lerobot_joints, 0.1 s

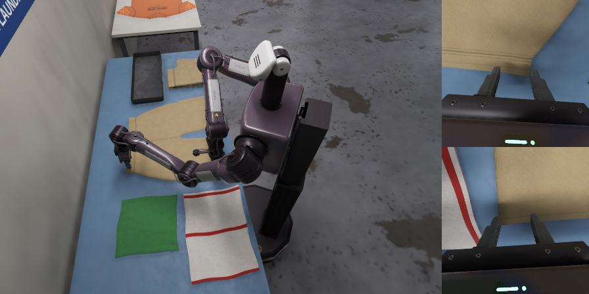R joints 112 -12 -114 117 -55 6 6, 243 73 59, 0 0 -100, 52 -86 0, 50. L joints 44 -1 -9 61 12 -100 27, 663 189 60, 8 4 -100, -52 86 -1, 50. Torso joints 702. Base. Camera -13 682 1105, 21 -57 -80, -94 -35 0
{"right_j1.pos": 111.9, "right_j2.pos": -12.4, "right_j3.pos": -113.9, "right_j4.pos": 117.4, "right_j5.pos": -55.4, "right_j6.pos": 6.5, "right_j7.pos": 6.1, "right_grip.pos": 45, "left_j1.pos": 43.8, "left_j2.pos": -1.4, "left_j3.pos": -8.6, "left_j4.pos": 60.9, "left_j5.pos": 12.0, "left_j6.pos": -100.4, "left_j7.pos": 26.8, "left_grip.pos": 45, "t1.pos": 702.0, "forward.pos": 0.0, "left.pos": 0.0, "turn_left.pos": 0.0}

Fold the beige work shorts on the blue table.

{"right_j1.pos": 111.6, "right_j2.pos": -12.4, "right_j3.pos": -114.3, "right_j4.pos": 117.4, "right_j5.pos": -55.2, "right_j6.pos": 6.1, "right_j7.pos": 6.0, "right_grip.pos": 45, "left_j1.pos": 43.8, "left_j2.pos": -1.4, "left_j3.pos": -8.5, "left_j4.pos": 60.4, "left_j5.pos": 12.0, "left_j6.pos": -100.0, "left_j7.pos": 26.7, "left_grip.pos": 45, "t1.pos": 702.0, "forward.pos": 0.0, "left.pos": 0.0, "turn_left.pos": 0.0}
